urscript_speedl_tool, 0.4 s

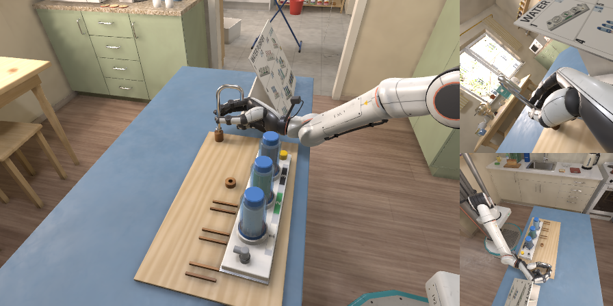R -39 503 746, -97 8 -21, -21 -1 98, 6, tips 21 54 176, 33 82 178, 9 82 178, -14 58 82, -30 58 74. Base. Camera 606, -1 66 75, 100 2 0

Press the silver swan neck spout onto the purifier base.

speedl(in_tool([0.083, -0.008, -0.008, 0.00, 0.00, 0.00]), a=5)
rq_move(255)
set_thumb([0.000, 0.000, 0.000])
set_index([0.000, 0.000, 0.000])
set_middle([0.000, 0.000, 0.000])
set_ring([-0.001, 0.003, -0.002])
set_little([0.000, 0.000, 0.000])
set_base([0.000, 0.000, 0.000])
